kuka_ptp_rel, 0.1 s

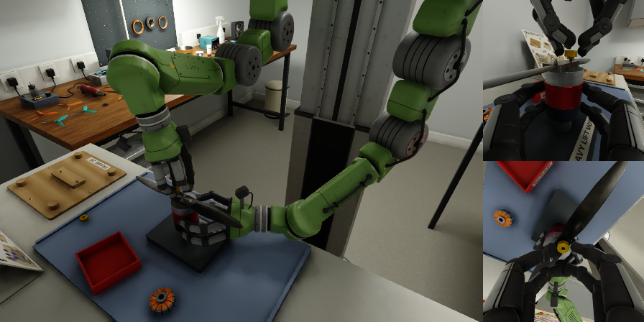R joints 0 -20 79 48 128 151 -95, 461 -160 166, -11 16 -98, -81 -59 0, 21, tips 18 -18 147, 18 19 146, -18 9 143, -18 -9 143. L joints -27 -2 -3 75 131 -44 -24, 466 -147 86, 51 -86 0, -86 -51 0, 49, tips 18 32 146, 18 -33 146, -18 -34 146, -18 33 146. Torso joints 833. Base. Camera 784 212 549, -69 -46 -56, -56 83 0

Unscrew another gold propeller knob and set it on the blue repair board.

R: PTP_REL {A1 0.26, A2 0.39, A3 -4.55, A4 6.38, A5 1.13, A6 -0.64, A7 13.10}
R: GRIP(20.5)
R: SET_index({index_x 0.0, index_y -1.5, index_z 0.0})
R: SET_middle({middle_x 0.0, middle_y 2.8, middle_z 1.0})
R: SET_ring({ring_x 0.0, ring_y -2.8, ring_z 1.0})
L: GRIP(34.4)
